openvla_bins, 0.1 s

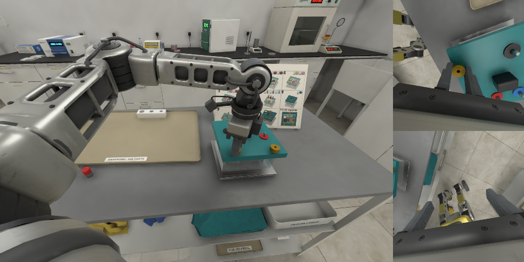R 361 46 87, 0 78 62, 68 46 -57, 110. L 117 52 435, 1 79 62, 46 -55 70, 25. Base. Camera 450, 0 -78 -62

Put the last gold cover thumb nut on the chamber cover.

128 128 128 128 128 128 255 128 128 128 128 161 155 47 128 128 128
